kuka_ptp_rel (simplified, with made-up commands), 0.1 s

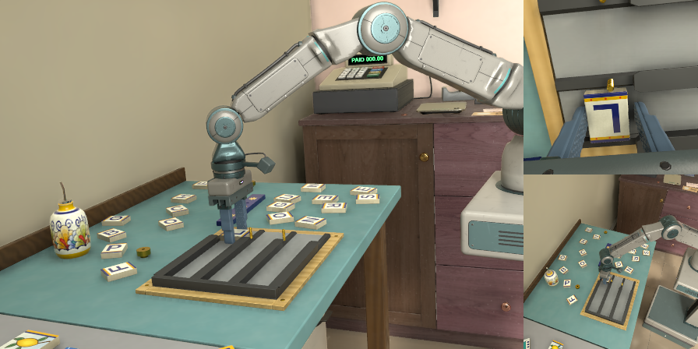R joints -36 55 2 68 -2 58 30, 575 389 22, -1 -1 -100, -14 99 0, 49. Torso joints 561. Base. Camera -84 1309 398, 52 -82 -22, -85 -52 -8

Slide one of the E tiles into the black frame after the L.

PTP_REL {A1 -0.64, A2 0.75, A3 0.01, A4 -1.58, A5 0.02, A6 0.81, A7 0.59}
GRIP(55.7)
